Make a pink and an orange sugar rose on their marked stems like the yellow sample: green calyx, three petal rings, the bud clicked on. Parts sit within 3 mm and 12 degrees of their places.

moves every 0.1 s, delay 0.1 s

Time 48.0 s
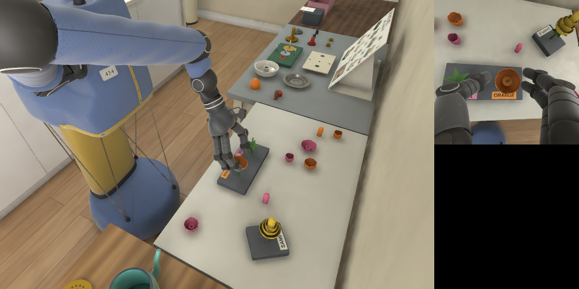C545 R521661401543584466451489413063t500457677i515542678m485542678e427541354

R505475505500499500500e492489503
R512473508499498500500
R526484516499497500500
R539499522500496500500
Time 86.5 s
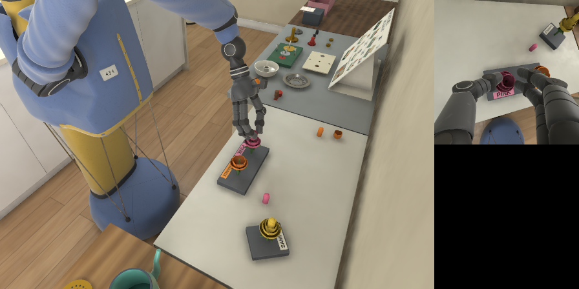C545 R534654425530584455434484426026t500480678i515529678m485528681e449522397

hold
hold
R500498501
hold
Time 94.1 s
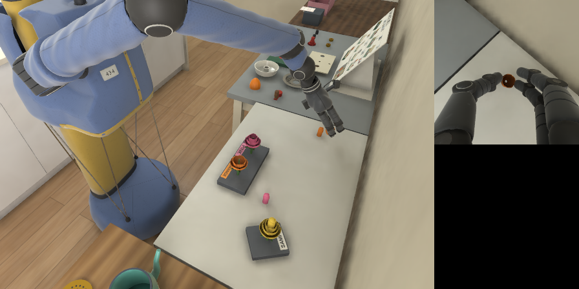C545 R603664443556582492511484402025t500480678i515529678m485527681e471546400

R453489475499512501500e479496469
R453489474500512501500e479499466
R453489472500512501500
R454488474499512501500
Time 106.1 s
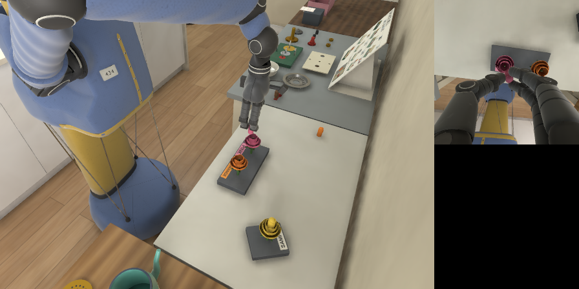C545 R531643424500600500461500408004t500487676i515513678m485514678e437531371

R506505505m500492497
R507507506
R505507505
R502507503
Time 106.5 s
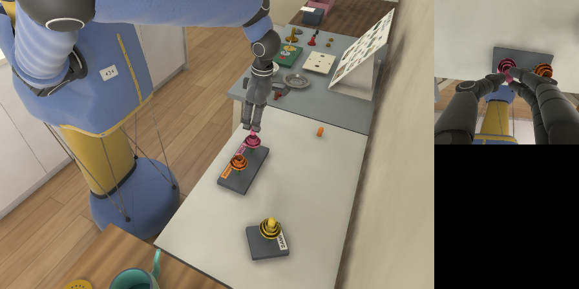C545 R534646425500600500461500408004t500487676i515513678m485514678e440532372

R500506501
R499507501
R499507501
R500507501
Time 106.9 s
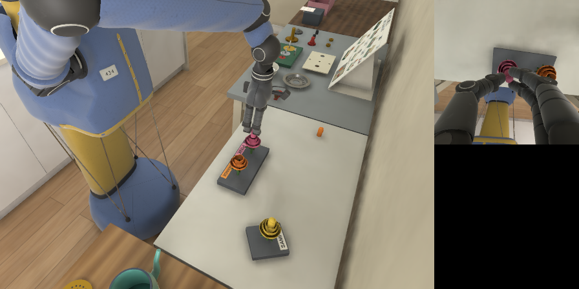C545 R534650425500600500461500408004t500487676i515513678m485514678e441534372

R500506501
R499506501
R499504502
R499502502
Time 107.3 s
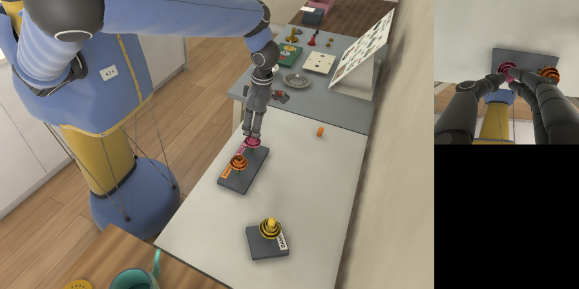C545 R534653425500600500461500408004t500487676i515513678m485514678e442536371

hold
hold
hold
R500500501t500510496i500493497m500490496
R500502501t500511496
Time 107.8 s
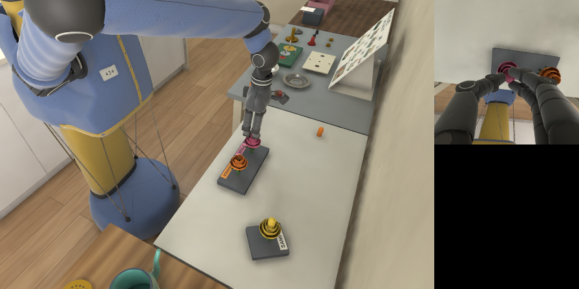C545 R534653425500600500461500408004t500487676i515513678m485514678e442536371

R500503501
R499504501
hold
hold
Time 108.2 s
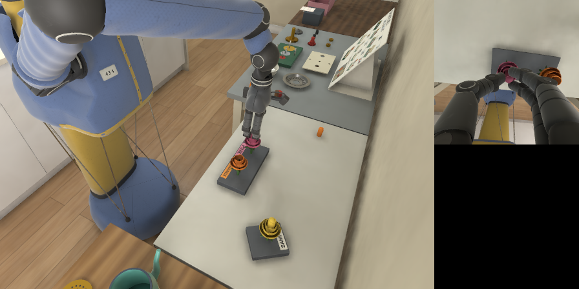C545 R534654425500600500461500408004t500487677i515512677m485514678e443537370

hold
R500502501t500508497i500495499m500492497
R500500501t500507497i500497499m500494497
R500499501t500505498i500498499m500495498
R499497501i500498499
R499496501t500504499i500498500m500495499
R500495501i500499500m500496499
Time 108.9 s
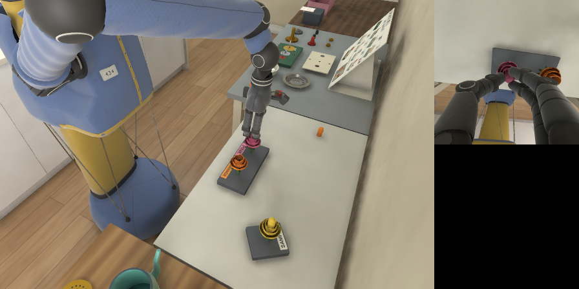C545 R534654425500600500461500408005t500486677i515513678m485514678e443537371

hold
Rt500504498
R499498501
Rt500503499i500498500
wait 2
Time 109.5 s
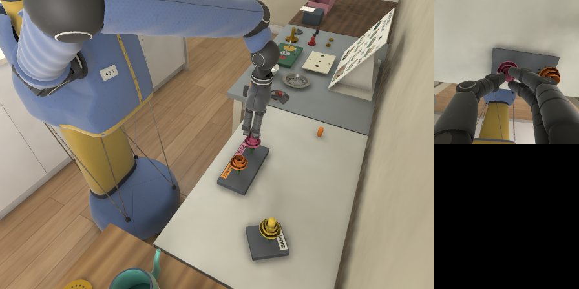C545 R534653425500600500461500408003t500487677i515512678m485513678e442536371

Rt500502499i500500499m500499499
Rt500500499i500501500m500501500
Rt500499500i500502500m500502500
Rt500497500i500504500m500503500
Rt500496500i500505500m500504500
Rt500491500i500508500m500508500
Rt500492500i500508501
Rt500494500
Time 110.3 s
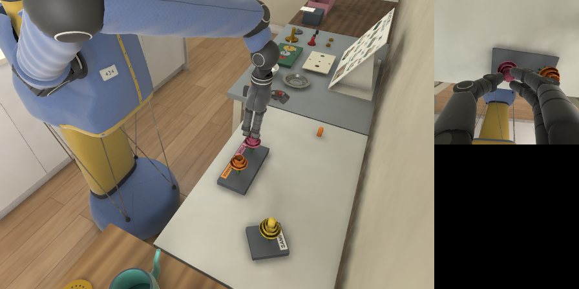C545 R534653425500600500461500408014t500481677i515517678m485518678e442536371

Ri500503500
hold
hold
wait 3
R500492502
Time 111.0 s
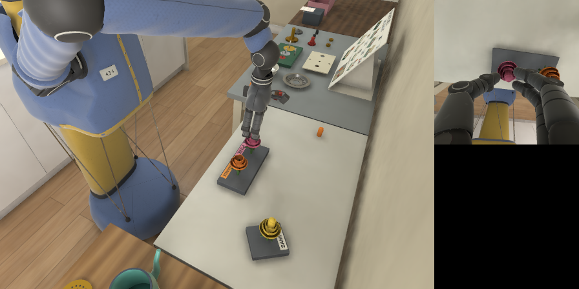C545 R534653425500600500461500408025t500476677i515523678m485523678e442536371

R501484502
R507478505499499498500e498489509
R515478509499497496500e502489513
R527489515499495494500
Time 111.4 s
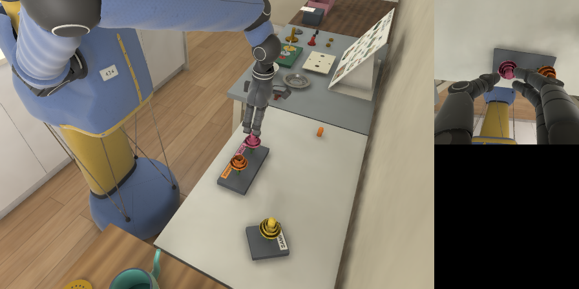C545 R535647426501600500461500408025t500476677i515523678m485523678e441533372

R538502519498493493500
R543510521498492492500
R544511522498492491500
R543511522498492490500
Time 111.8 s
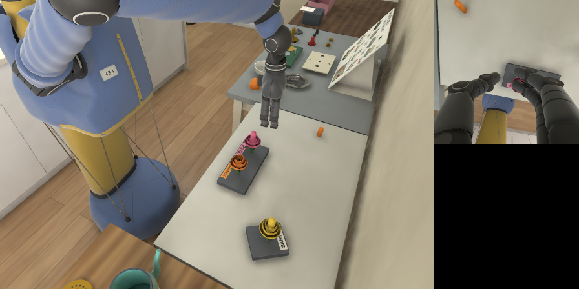C545 R550647433510599498470501405025t500476677i515523678m485523678e449533380

R543511523498491489500
R544512523498491489500e522513516
R544511522498492490500
R543511522499492490500
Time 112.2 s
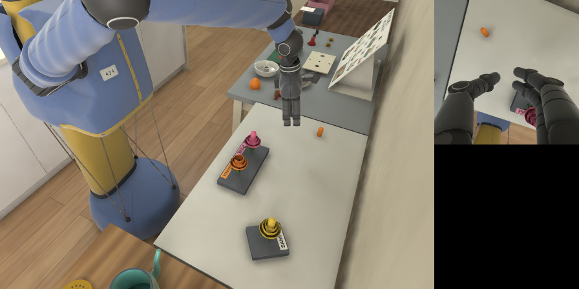C545 R570652441524597497482502402025t500476677i515523678m485523678e458538388

R541512521499492490500
R537510518498493491500
R532509516498494492500
R527506514499495493500
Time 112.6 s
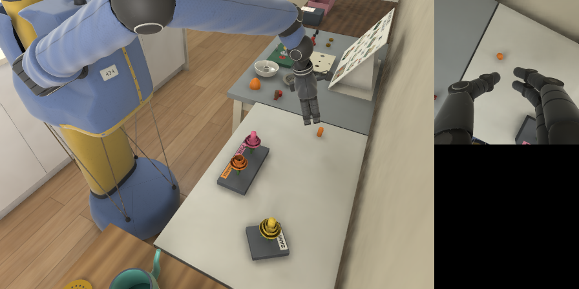C545 R588657450535594499494501400025t500476677i515523678m485523678e467544396

R521505511500496495500
R514503508500497497500
R508502506500499498500
R505500504
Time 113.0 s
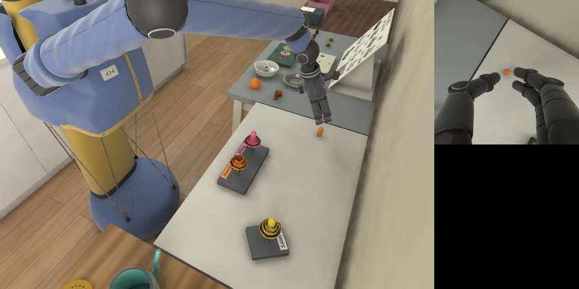C545 R597659454541591500500500400025t500476677i515523678m485523678e472547399

R503499503
hold
hold
hold
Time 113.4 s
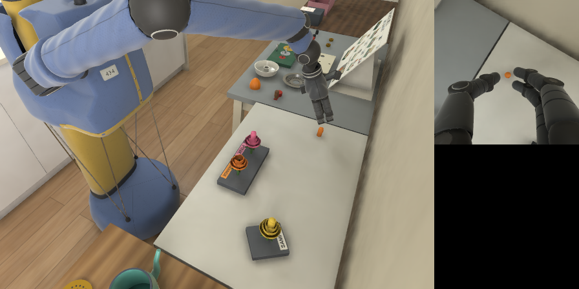C545 R599660455542591500500500400025t500476677i515523678m485523678e473548400

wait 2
R502504501500500507500
R505510501500500514500
R507513502499500517500
R507512502499500517500
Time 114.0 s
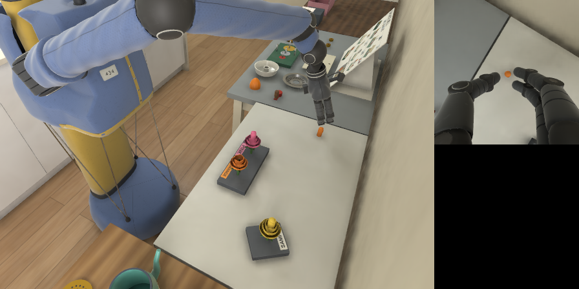C545 R600662455533594501500501400025t500476677i515523678m485523678e477551406

R506511502500500517500
R504512501500500517500
R503513502499500513500e526535546
R501515503499500508500
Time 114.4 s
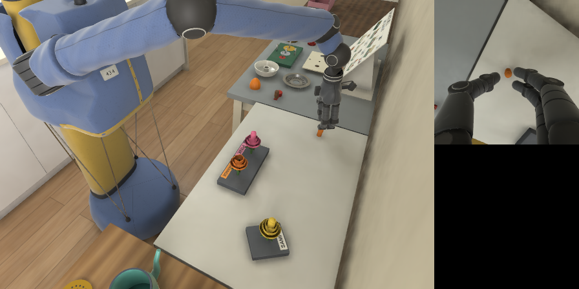C545 R602668455508600501500501400025t500476677i515523678m485523678e487559425

R499515501499500504500
R499510500499500502500
R499504500
hold
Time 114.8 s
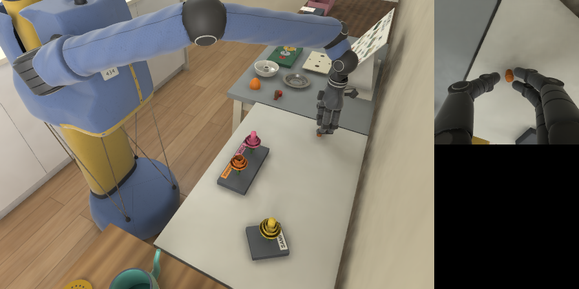C545 R602674455500600500500500400025t500476677i515523678m485523678e492567433

hold
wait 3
R498499500
hold
hold
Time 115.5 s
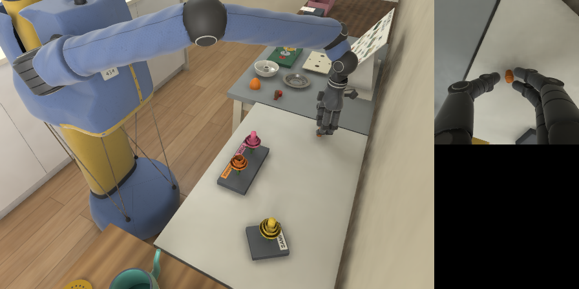C545 R602675455500600500500500400025t500476677i515523678m485523678e492568433

hold
Rt500506500i500495500m500496501
hold
Rt500506500i500495500m500496500
Rt500506500i500495500m500494500
